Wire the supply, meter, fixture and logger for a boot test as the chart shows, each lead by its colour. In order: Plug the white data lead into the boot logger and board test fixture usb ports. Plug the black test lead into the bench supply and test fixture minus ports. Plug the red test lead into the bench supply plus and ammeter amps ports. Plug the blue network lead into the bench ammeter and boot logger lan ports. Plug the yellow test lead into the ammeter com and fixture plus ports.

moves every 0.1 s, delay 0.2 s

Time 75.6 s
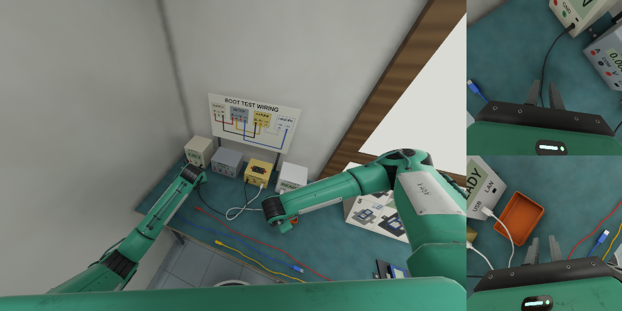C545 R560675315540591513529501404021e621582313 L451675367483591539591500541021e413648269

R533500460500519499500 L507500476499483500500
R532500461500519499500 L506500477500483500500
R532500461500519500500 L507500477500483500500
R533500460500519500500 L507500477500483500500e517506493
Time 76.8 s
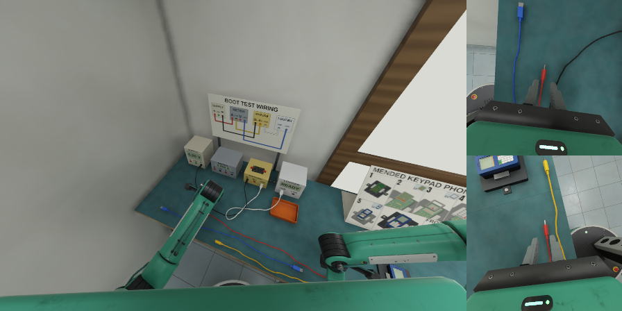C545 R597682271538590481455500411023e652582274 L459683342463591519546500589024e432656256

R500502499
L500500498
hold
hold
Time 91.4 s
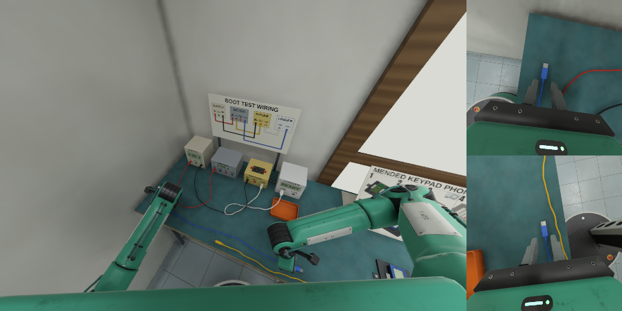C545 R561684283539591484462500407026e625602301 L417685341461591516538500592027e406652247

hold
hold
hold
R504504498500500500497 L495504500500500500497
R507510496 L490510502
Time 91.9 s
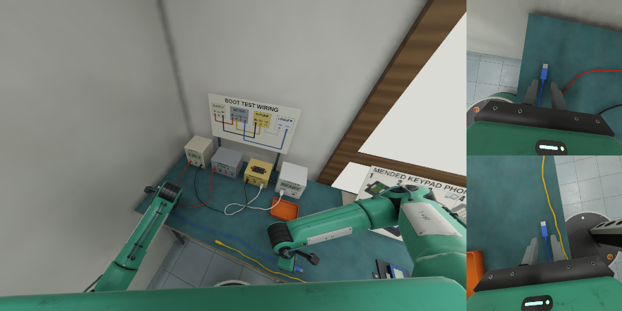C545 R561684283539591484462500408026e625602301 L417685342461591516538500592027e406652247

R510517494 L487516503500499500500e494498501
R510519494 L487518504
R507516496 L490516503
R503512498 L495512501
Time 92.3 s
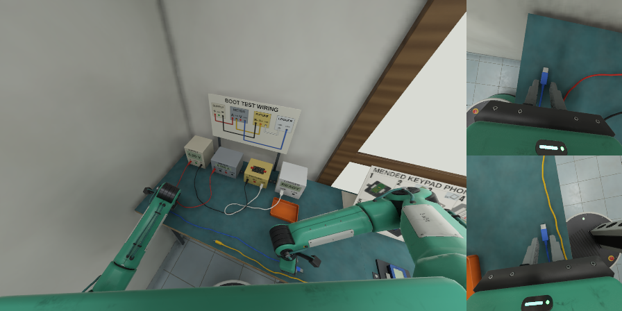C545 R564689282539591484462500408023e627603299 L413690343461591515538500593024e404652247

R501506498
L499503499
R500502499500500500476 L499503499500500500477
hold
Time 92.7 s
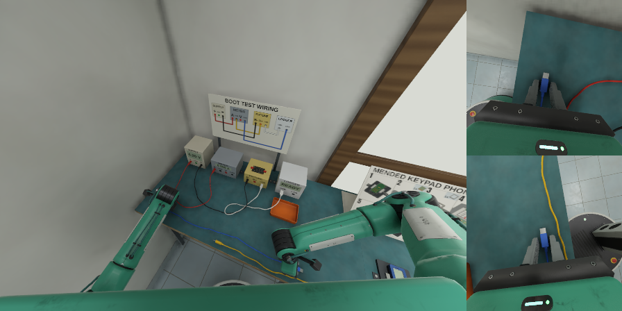C545 R565693281539591484462500408023e627604298 L411694344461591516538500593024e404652247

hold
hold
R501502499
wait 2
R501493499 L500493501
R501482501500499499500e503491504 L501483502501501500500
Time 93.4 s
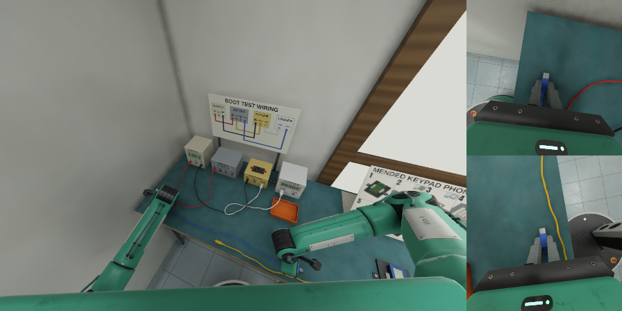C544 R565693282539591484462500408013e627604299 L411694344461591515537501593013e404652248

R502471508500495500500e504482508 L509471504501505500500
R503467515500490500500 L518466507500510500500
R504471522500485499500 L527470511500515500500
R504480526500482499500 L533479513500517500500
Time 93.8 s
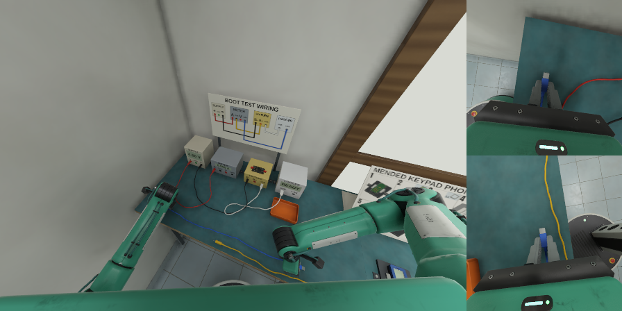C545 R566684283540591486467500406013e629598300 L413685345462591518542500591013e403651250

R504485528500481500500 L535485515500519500500e503495518
R504488527500481500500 L535488514500519500500e502495518
R504491526500481500500 L534490512500519500500
R504493525501481500500 L534492511501519500500
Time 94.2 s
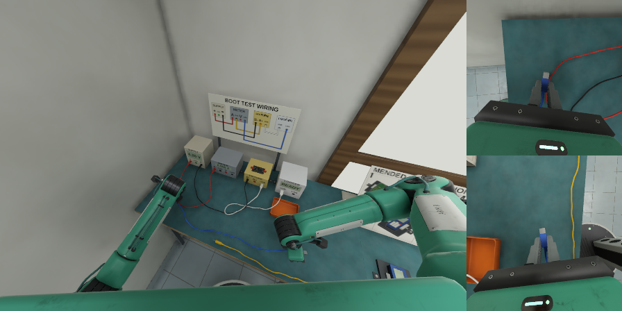C545 R568676295542591497492500400013e629590304 L427677351467591527564501577013e404649257

R503494524501482500500 L533494511501519499500
R503496524500481500500 L534496511500519499500
R503498523500481500500 L533498510500519500500
R503500523500481500500 L533499509500519500500
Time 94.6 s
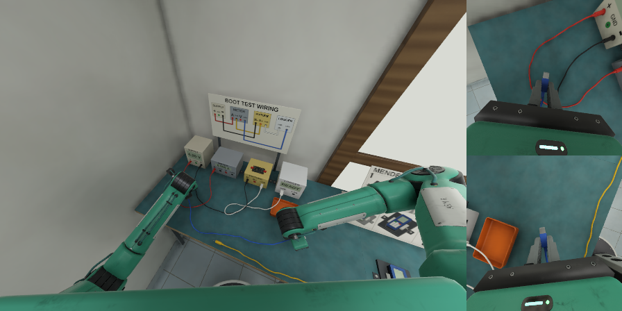C545 R569674306541591509520500402013e630584306 L442674357476591535583500556013e406648263

R502501522500481500500 L532500508500519500500
R501501523501481500500 L533500509500519499500e504495515
R502501522501481500500 L533501509501519499500e505495515
R502501522500481500500 L533501509501519499500e506495515
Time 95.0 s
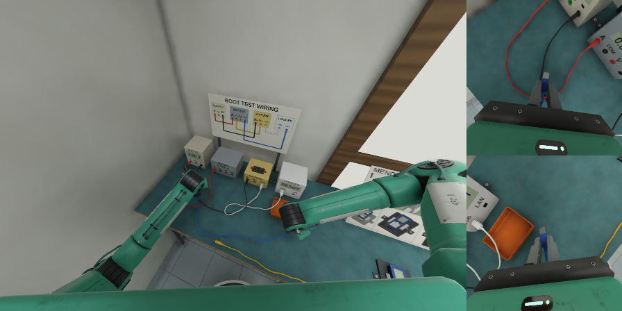C545 R570674316537591520547500412013e631579306 L456674361487591540595501530013e409647268

R502501522500481500500 L533501508500519500500
R502500523500481500500 L533500508500519500500
R502501522500481500500e507495494 L532501508500519500500
R502502523500482500500e508499492 L533501509500519499500
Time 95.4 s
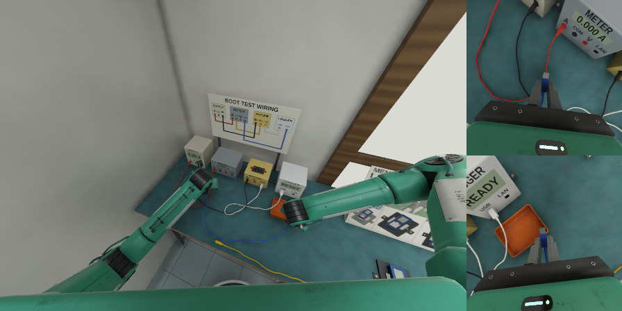C545 R571675326530591530570500429013e632575306 L470675365498591542600501503013e412645275

R503505526500482500500 L534504513500518499500
R505508530500482500500e506499494 L535509518501518500500
R508516535500485500500e504507494 L531516525501514500500
R511521536501489500500 L526520528500510500500
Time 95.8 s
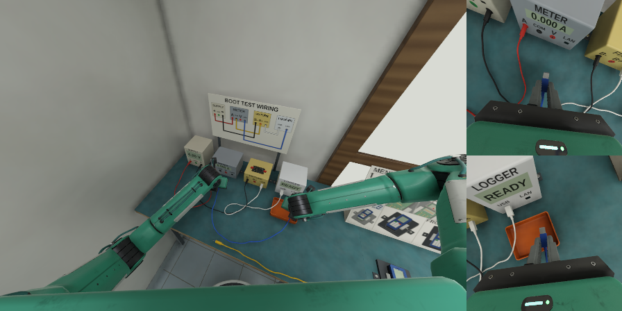C545 R573677337521591537587500451013e635574303 L485677371510591540597500475013e418642283

R509518526 L516517522500505499500
R505511515500498500500 L508511514
R501505507 L502505507
R500502503 L500502503
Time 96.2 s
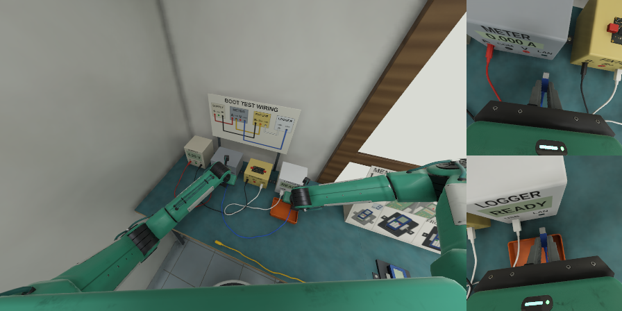C545 R577685350516591539593500462013e634577302 L494685380515591538593500463013e425639289

hold
hold
L500499499
hold
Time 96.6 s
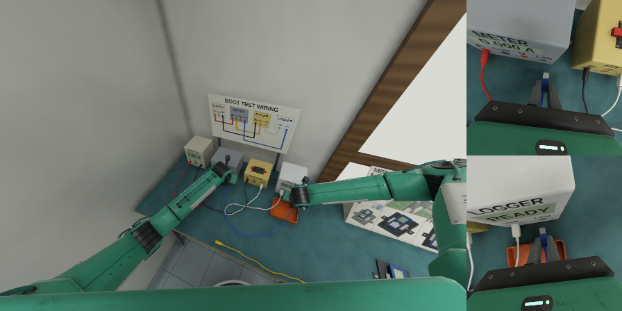C545 R577686352516591539593500463013e634577303 L495687382516591539593500463013e427639290

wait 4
R498499500
hold
hold
hold
R502499502 L498500504
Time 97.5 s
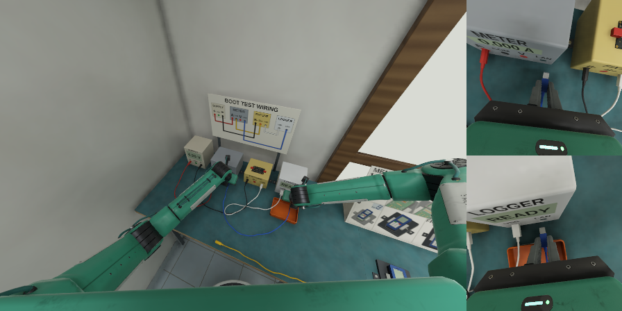C545 R577686352516591539593500463013e634577303 L495687382516591539593500463013e427639290

R504499505501500500500 L498501509
R505499507 L498501511500500501500
R504499507 L498500510
R503499506 L499500509
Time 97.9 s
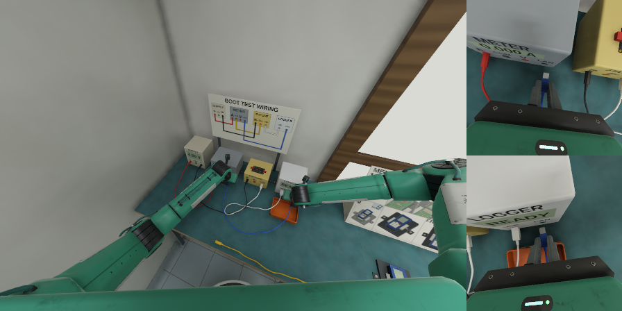C545 R579686354516590540593500463013e634577303 L495687386515591539593500463013e428638292

R502499504 L500500508
R502498504 L501499506
R503498507 L501499505
R504499510 L502499506
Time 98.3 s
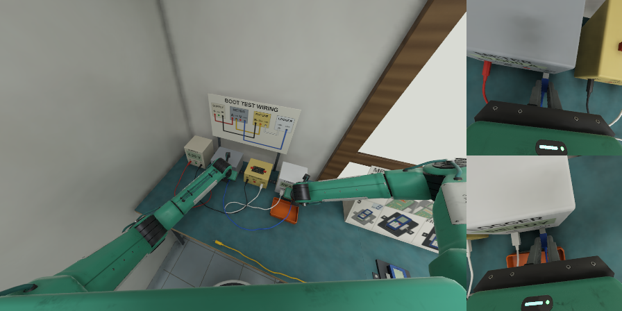C545 R580686356515591539593500463013e634577303 L495688390515591539593501463013e431636295

R505499513 L503499508
R506499516 L503499510
R507499519 L504500511
R508499522 L505500513
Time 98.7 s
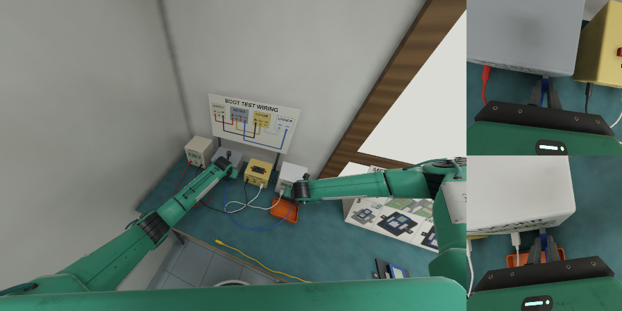C544 R580686357515592537593500463013e634576305 L496688393514591538593501463013e433634298

R509499524 L505500514
L504500511
R502501511
hold
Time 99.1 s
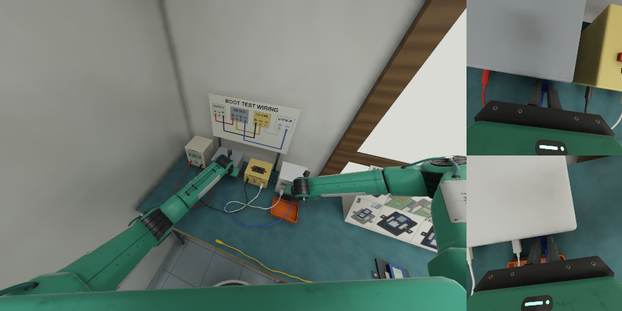C544 R582686362516591539593500463013e634576306 L497688395514592537593501463013e435633300

hold
R500501506 L502500508
R499501502 L501500505
R498501499 L500500502
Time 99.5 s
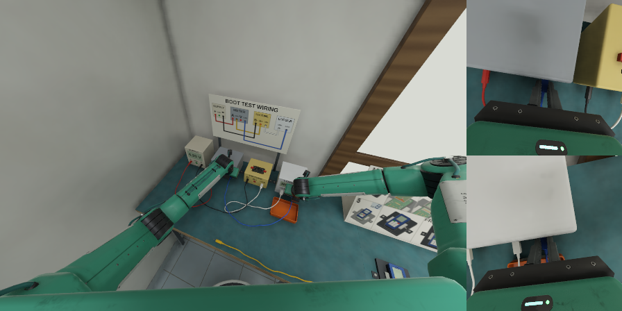C544 R582686361516591539593500463013e634576306 L497688394514592537593501463013e435633300

R497501496 L499500499
R497501496 L499499499
L499499499
R497500496
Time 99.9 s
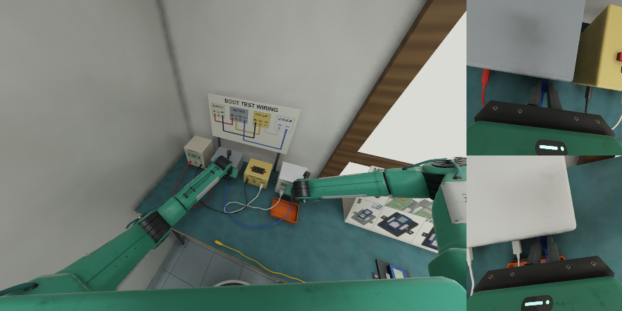C545 R581686359517590541593500462013e634577303 L496687392515591538593501463013e432635296

hold
R497500496499499500510 L499499499501500500510
hold
R498500498 L499499500
hold
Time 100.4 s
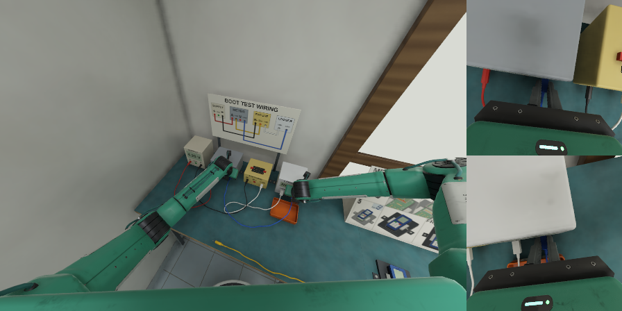C545 R581686358516590540593500463023e634577303 L496687392515591539593501463023e432635295

R499498499 L500498499
R497491495 L498491495
R496482490 L495482489
R492476479501501500500e506489496 L490476478
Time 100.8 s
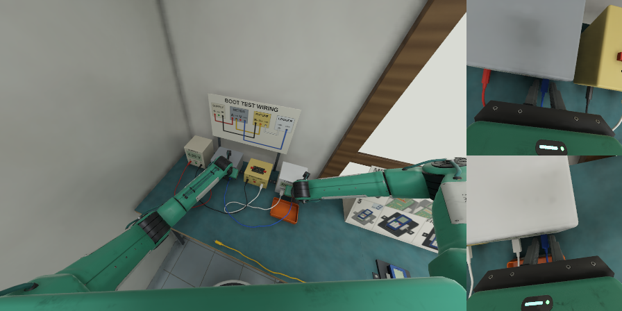C545 R581686358516590540593500463023e634576303 L496687392515591539593501463023e432635295

R488475467501502500500 L484475466499498500500
R489480457500506500500 L478480460499493499500e472512479
R492486453499512500500 L475486459500487499500e474513475
R497493457500516500500 L475494464500483500500
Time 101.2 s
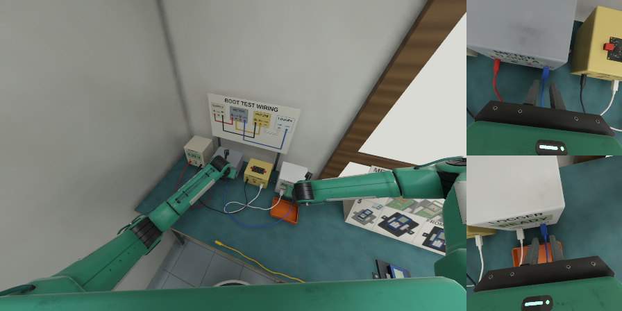C545 R577676348517590540592500461023e638572299 L491677382514591539594501466023e422639289

R502497462500518500500 L477498471499481500500
R504500466500519500500 L478500475499481500500
R504500467500519500500 L478500476500481500500
R504500467500518500500 L478501476500481500500
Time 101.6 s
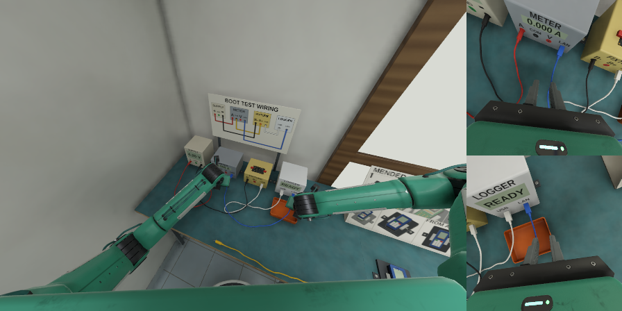C545 R577674331525590535580501440023e640576297 L481675368504591542599500490023e416644278

R504499467500518500500e500508497 L479500476500481500500
R504500466499519500500 L478500476500480500500
R504500467499519500500 L478500476499480500500
R504500467500519500500 L478500476499481500500
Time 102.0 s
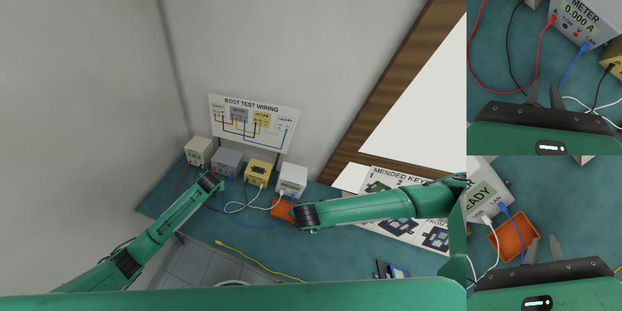C545 R579674317534590527561501421023e641580295 L473675358493591541598500518023e415649269

R504500467500518499500 L479500476500481500500
R504499467500518499500 L479500475500481501500
R504499467500518500500 L479500476500481501500
R504500467500519500500 L478500476500481500500e500504483
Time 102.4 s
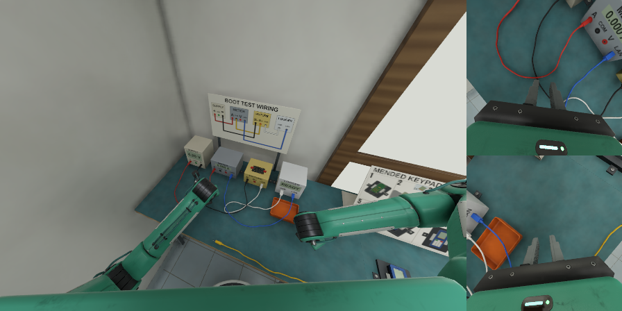C545 R581674303540590516537500407023e642585291 L463675348481591537589500545023e415652260

R504500467500519500500 L478500475500481500500e499504483
R504500467500518500500 L478500476500481500500
R504500467500518500500e506503490 L479500476499480500500
R504500466500519500500 L478499475499480500500
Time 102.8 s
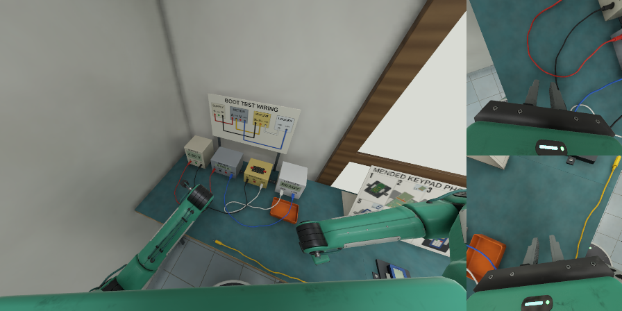C545 R583674289542590504510500400023e644588286 L455675338472591531573500568023e414654251

R504500468500518500500 L479499476500481500500
R504500468500518500500 L479500477500482501500
R503499470500517500500 L481500478500483501500
R502499478500512500500 L485500483500487500500e507503486
